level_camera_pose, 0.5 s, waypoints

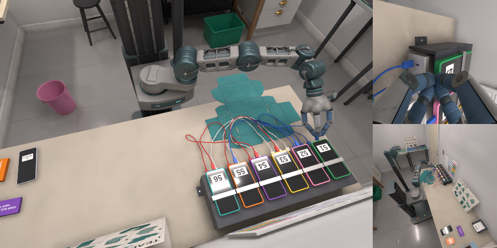R 578 731 393, 24 65 -72, -52 -54 -66, 2, tips 0 -11 160, 11 0 159, 0 10 159, -12 0 160. Base. Camera 1668, 2 86 50, 100 -2 0
R645683348524565428448446434002t500500500i500500500m500500500r500500500 B500500500

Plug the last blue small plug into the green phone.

R643683346523564427446445436000t500511495i488500494m500488494r513500493
